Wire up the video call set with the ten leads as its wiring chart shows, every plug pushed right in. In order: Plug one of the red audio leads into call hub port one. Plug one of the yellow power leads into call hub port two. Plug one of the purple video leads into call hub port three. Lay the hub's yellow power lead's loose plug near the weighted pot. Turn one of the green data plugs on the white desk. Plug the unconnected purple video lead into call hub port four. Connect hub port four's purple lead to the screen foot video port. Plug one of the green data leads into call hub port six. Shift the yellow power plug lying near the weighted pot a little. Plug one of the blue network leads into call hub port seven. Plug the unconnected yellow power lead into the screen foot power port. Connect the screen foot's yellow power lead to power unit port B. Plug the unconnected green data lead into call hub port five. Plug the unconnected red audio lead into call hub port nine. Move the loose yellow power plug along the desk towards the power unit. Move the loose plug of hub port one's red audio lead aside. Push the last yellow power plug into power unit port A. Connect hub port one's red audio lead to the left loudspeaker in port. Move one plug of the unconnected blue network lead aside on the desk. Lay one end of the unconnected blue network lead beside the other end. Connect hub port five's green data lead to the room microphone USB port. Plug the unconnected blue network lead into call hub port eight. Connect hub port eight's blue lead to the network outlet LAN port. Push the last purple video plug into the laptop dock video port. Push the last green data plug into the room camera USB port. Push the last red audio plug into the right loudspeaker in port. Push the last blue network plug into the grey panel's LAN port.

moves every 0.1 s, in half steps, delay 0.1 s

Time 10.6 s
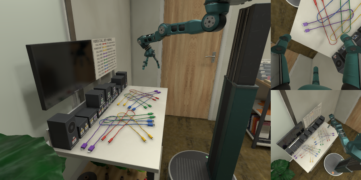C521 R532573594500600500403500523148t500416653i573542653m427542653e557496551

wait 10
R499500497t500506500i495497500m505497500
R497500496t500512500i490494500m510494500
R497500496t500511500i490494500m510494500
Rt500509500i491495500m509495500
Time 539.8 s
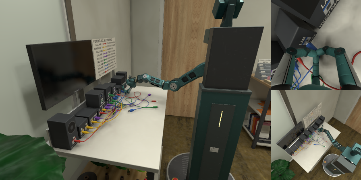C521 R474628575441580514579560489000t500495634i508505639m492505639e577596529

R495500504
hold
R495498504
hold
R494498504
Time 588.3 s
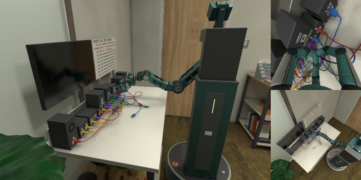C521 R471612544439578515576563482000t500495635i509505638m491505638e582602533

R489504503500498500500
R497502501
hold
hold
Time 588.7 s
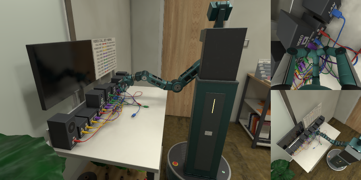C521 R469612544439578514576563483000t500495635i509505638m491505638e580600534

hold
hold
hold
hold
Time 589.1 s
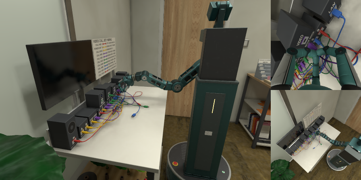C521 R469612544439578514576563483000t500495635i509505638m491505638e580600534

hold
R494496504495502511500
R488492505488504519500
R488496505491504513500
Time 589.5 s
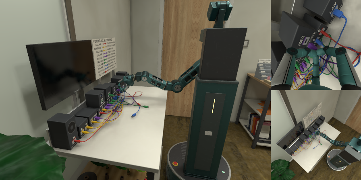C521 R468612545435575512573566481000t500495635i509505638m491505638e581601534

R490498502
R494500499
R495502497
R495504497
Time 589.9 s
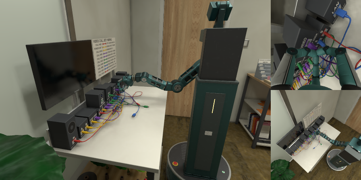C521 R466612545432573511570568478000t500495635i509505638m491505638e581601534

R496504500
R495500502
R494498504
R494498504
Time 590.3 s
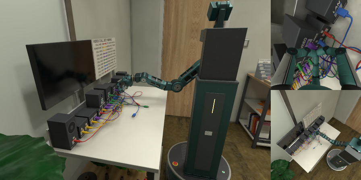C521 R465612545432573511570568478000t500495635i509505638m491505638e580600534

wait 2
Rt500512490i479488480m520488480
Rt500513490m521488480
R495500504i478488479m521488479
R491500504
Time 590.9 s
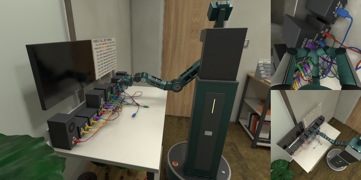C521 R465612545432573511570568478000t500495635i509505638m491505638e580600534

R488500505
R487500504
R484498505
R481498506
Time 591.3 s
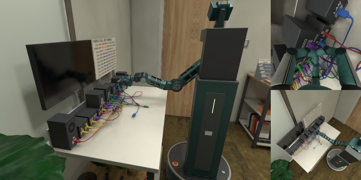C521 R465612545433573511570568478000t500495635i509505638m491505638e579599535

R478500507
R481500506
R479498505
hold
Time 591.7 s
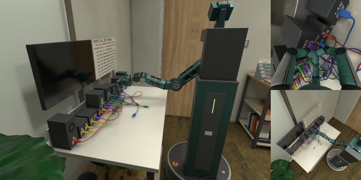C521 R464612546433573511570568478000t500495635i509505638m491505638e578598535

hold
R489498503t500512490i479488480m521488480
R496498503t500506494i485491486m515491486
R497500501t500495499i497498494m503498494
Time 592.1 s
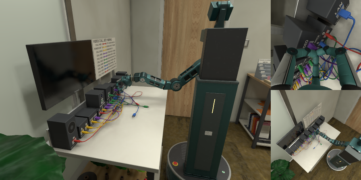C521 R464612546433573511570568478000t500495635i509505638m491505638e578598535

Rt500487502i506504498m494504498
R499498502t500486503i508505500m492505500
Rt500491502i508505501m491505501
Ri504502501m496502501
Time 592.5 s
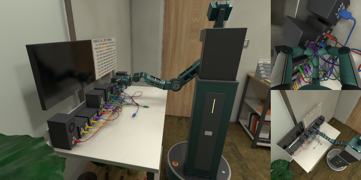C521 R463612546432573511570568478017t500483637i515508636m485508636e579598535

hold
R503496499
R508490497i499500500
R521484495
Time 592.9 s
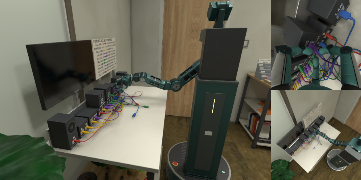C521 R464611546432573511570568478022t500481636i517510636m483510636e579598535

R536478491m501500500
R554474487
R566476484
R573480484
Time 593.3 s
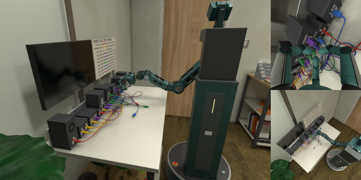C521 R473606544432573511569568478021t500481636i516509636m483510636e583603534

R571482484
R554486487
R533492492
R515498497
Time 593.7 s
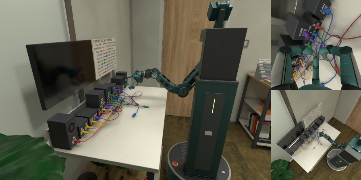C521 R486603540432572511569569478021t500481636i516509636m484509636e592610532

hold
hold
hold
hold
B494500500
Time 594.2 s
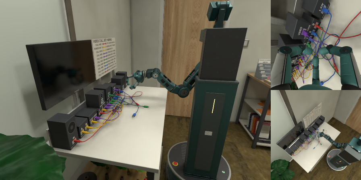C521 R487603540432573511570568478021t500481636i516509636m484509636e593611532

B484500500
B473500500
B463500500
B454500500
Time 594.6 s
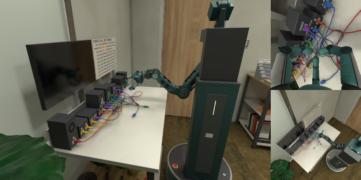C521 R485603533432573511570568478021t500481636i516509636m484509636e591611526

B447500501
B441500501
B436500500
B434500500
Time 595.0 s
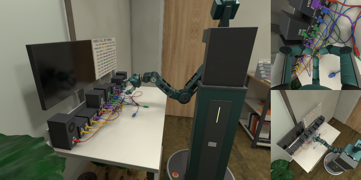C521 R480603509432573511570568478021t500481636i516509636m484509636e586611504

B434500500
B436500501
B440500501
B445500500
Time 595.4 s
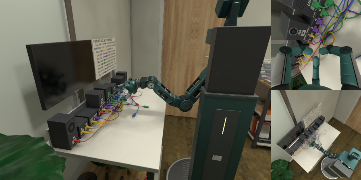C521 R473603480432573511570568478021t500481636i516509636m484509636e580610476

B453500500
B462500500
B471500500
B482500500
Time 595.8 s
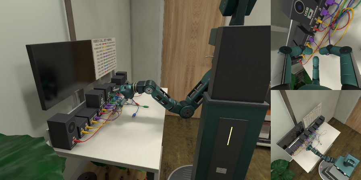C521 R469603461432573511570568478021t500481636i516509636m484509636e575610455

B493500500
hold
hold
R512500513501502498500t500494500i505503500m495503500 B500500500
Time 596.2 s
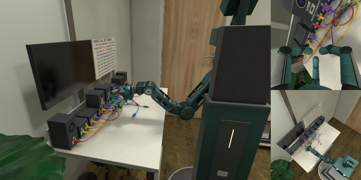C521 R468603458432573511570568478021t500481636i516509636m484509636e574610450

R527502523499506497500i506503500
R546506542498512495500t500495500m495503500
R562510563499516493500
R571514572498518490500
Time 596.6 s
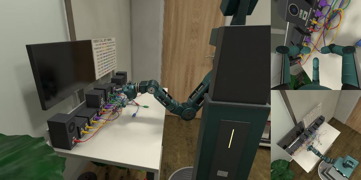C521 R476604465435575515570566473033t500475636i521512636m479512636e577612452

R573520573498518490500
R572524570500520491500
R572528570500520491500
R573532573499520488500
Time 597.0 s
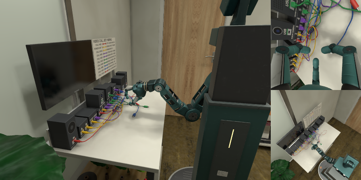C521 R492609481443579523570561462034t500475636i522513636m478513636e585617456

R574536576499518488500
R573540573498518490500
R568542569498518490500
R564544564500518491500
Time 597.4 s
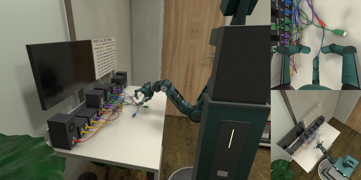C521 R509617498453583529568555452034t500475636i522513636m478513636e595621459

R561544560500516491500
R546534546499512493500
R529522531500508496500
R513512514
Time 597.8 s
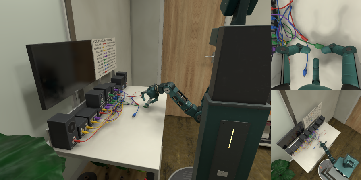C521 R520625509460586533566551445034t500475636i522513636m478513636e604623460

hold
hold
hold
hold
R494508504
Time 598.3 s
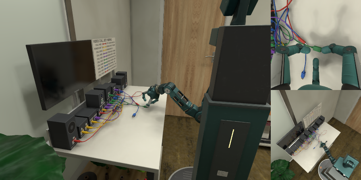C521 R521626510461586533565551444034t500475636i522513636m478513636e605624460

R487518509500502500500
R486526511
R487528509
R493524505
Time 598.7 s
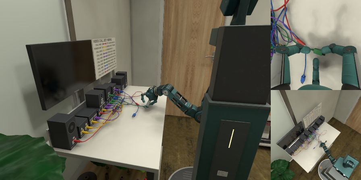C521 R519631512462586533565551444034t500475636i522513636m478513636e605623460

R497516501501500503500t500504500i498499500m502499500
R500510500t500506500i496498500m504498500
R500504500i496498500m504498500
Rt500504500i496498500m504498500
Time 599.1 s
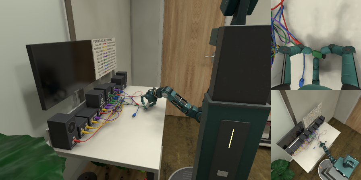C521 R518634512461586534564552444028t500479636i520511636m480511636e606624460

Rt500503500i496498500m504498500
Rt500503500i496498500m504498500
Rt500503500i500500501m499500500
Rt500504500i501500500m499500500
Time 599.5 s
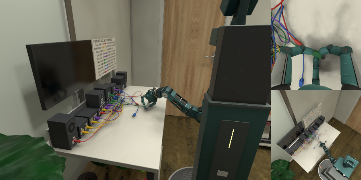C521 R518634512461586534565552444020t500483637i517510637m483510637e606624460

Rt500504500
Rt500504500
Rt500504500
Rt500504500
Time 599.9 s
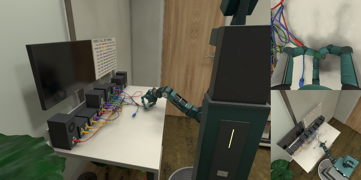C521 R518634512461586534565552444018t500488637i517510636m483510637e606624460

Rt500499500m501500500
Rt500502498i495497497m505497497
hold
R500494500t500503498i495497497m505497497
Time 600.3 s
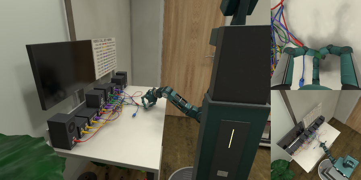C521 R518634512461586534565552444015t500490636i516509636m483510636e606624460

R500484500m506497497
R502468501500502500500i495497497m507496496
R504458502500506500500t500502499i494496497
R509460505500516500500i493496496m507496495
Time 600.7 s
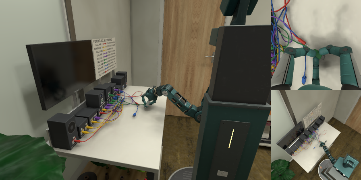C521 R518629512461586534564552443013t500492634i516509636m484509636e604623460

R515470510500528500500m508495494
R523482512500538500500t500502499i492495495m509495494
R518492509501528498500i491495494m510494493
Rt500502499
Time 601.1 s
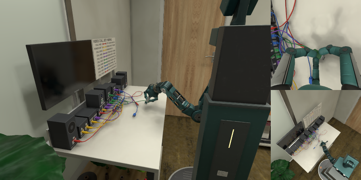C521 R522623515469585542550552431012t500494633i515509636m484509636e600622461

Rt500501498i490494493m511494492
Rt500501499i489494493m512493492
Rt500502499i489493492m512493491
R512498506500520500500m513493490
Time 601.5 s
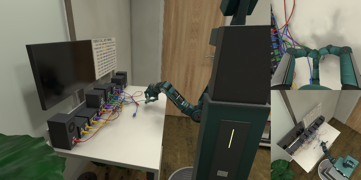C521 R523623515470586542549552430011t500496631i515509636m483510637e599622461

R529494517500548500500t500502499i488493491m514492490
R522494514500538500500i487492490m514492489
R507498504500514500500t500501499i486492490m515491489
Rt500501499i486492489m516491488
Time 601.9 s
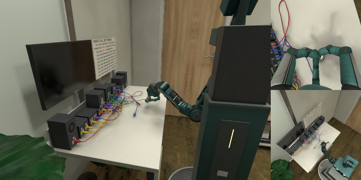C521 R527623517480586548532552421009t500498630i515509636m483510637e595621461

Ri485491489m516491487
Rt500502499i485491488m517490487
R507498504500510500500t500501499
R520496513500534500500
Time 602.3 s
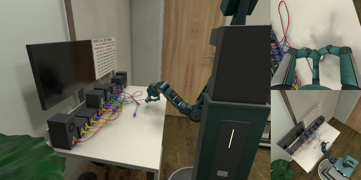C521 R527623517481586548531552420008t500499629i515509635m483510637e595621461

R528494516500548500500
R523496512500538500500
R512498506500522500500
R505498503
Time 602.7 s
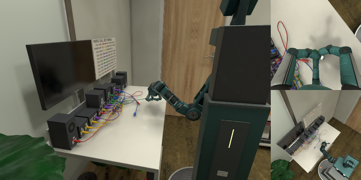C521 R532622520495586551508552415008t500500629i515509635m483510637e590619461

hold
hold
hold
hold
